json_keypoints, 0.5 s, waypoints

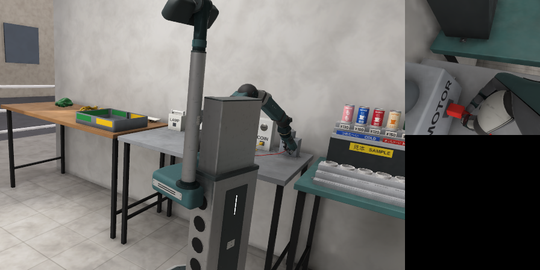R 51 -726 847, 57 -51 -65, -80 -16 -58, 0, tips 15 36 123, 16 56 124, 6 44 74. Base. Camera -824 899 1293, 68 -70 -22, -70 -71 9
{"arm": {"points": [-17.3, -665.4, 924.8, 58.9, -724.6, 852.8, 42.9, -727.8, 841.2], "thumb": [15.3, 36.3, 123.2], "index": [16.2, 55.9, 124.2], "middle": [6.4, 43.8, 73.5]}, "base": [0.0, 0.0, 0.000]}

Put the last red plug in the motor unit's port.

{"arm": {"points": [-12.9, -674.4, 926.1, 63.8, -732.9, 854.1, 47.8, -736.2, 842.6], "thumb": [17.3, 51.6, 118.2], "index": [19.5, 39.4, 118.6], "middle": [6.5, 43.8, 68.5]}, "base": [-0.1, 0.0, 0.000]}
